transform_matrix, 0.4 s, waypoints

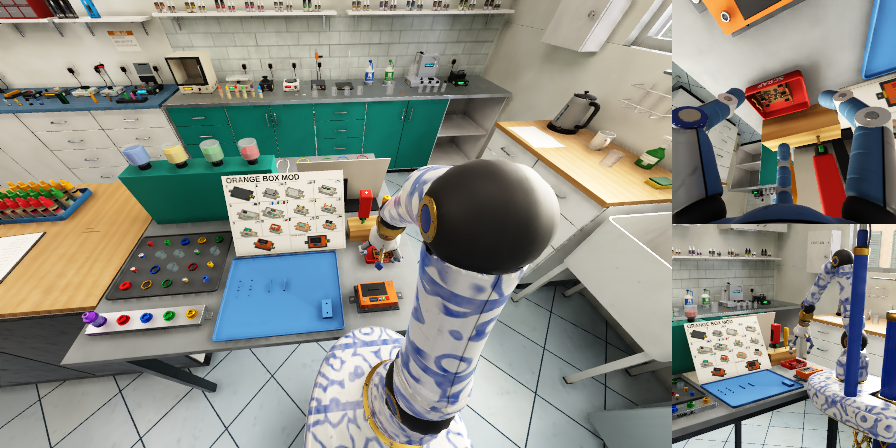R 454 -42 118, 32 -7 -94, 75 63 21, 91, tips 0 -57 147, 45 26 147, -45 26 147. Base. Camera 19 144 717, 68 -6 -73, -9 -100 0
matrix: -0.585 0.745 0.321 0.454 0.770 0.634 -0.071 -0.042 -0.256 0.206 -0.944 0.118; gripper: 0.091; thumb: 0.000 -0.057 0.147; index: 0.045 0.026 0.147; middle: -0.045 0.026 0.147
base: 0.000 0.000 0.000

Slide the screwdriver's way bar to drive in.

matrix: -0.717 0.544 0.436 0.488 0.585 0.809 -0.048 -0.045 -0.379 0.221 -0.899 0.093; gripper: 0.092; thumb: 0.000 -0.054 0.147; index: 0.047 0.027 0.147; middle: -0.047 0.027 0.147
